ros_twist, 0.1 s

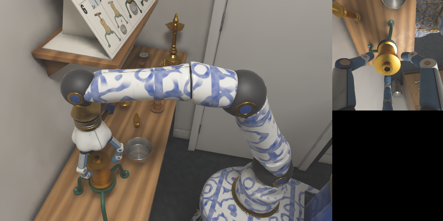R 508 219 205, 0 0 -100, -89 45 0, 70, tips 0 -43 146, 37 22 147, -37 21 146. Base. Camera 209 516 773, 26 -68 -69, -92 -40 5

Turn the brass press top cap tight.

twist: {linear: {x: 0.000, y: 0.003, z: -0.001}, angular: {x: 0.00, y: 0.00, z: 1.97}}
gripper: {position: 0.070}
thumb: {thumb_x: 0.000, thumb_y: 0.000, thumb_z: 0.000}
index: {index_x: 0.000, index_y: 0.000, index_z: 0.000}
middle: {middle_x: 0.000, middle_y: 0.000, middle_z: 0.000}
cmd_vel: {linear: {x: 0.000, y: 0.000}, angular: {z: 0.00}}
